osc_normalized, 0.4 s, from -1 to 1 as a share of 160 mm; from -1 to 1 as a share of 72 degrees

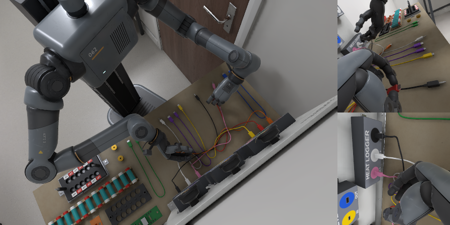R 541 -135 124, 87 47 -14, 6 -39 -92, 24, tips 17 27 124, 25 67 125, 6 68 124, -13 40 67. L 497 135 61, -18 -15 -97, 1 99 -15, 2, tips 17 -32 107, 25 -55 109, 6 -44 67, -13 -40 59. Base. Camera 587 -229 911, -25 23 -94, 82 56 -8

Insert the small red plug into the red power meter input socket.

[0.042, 0.440, 0.061, -0.082, -0.032, 0.025, 0.50, 0.000, 0.000, 0.000, 0.000, 0.000, 0.000, 0.000, 0.000, 0.000, 0.000, 0.000, 0.000, 0.005, -0.212, 0.144, 0.012, 0.401, 0.334, 1.00, 0.006, -0.026, -0.015, -0.006, 0.028, -0.019, 0.000, -0.007, -0.015, 0.000, -0.006, -0.009, 0.000, 0.000, 0.000]
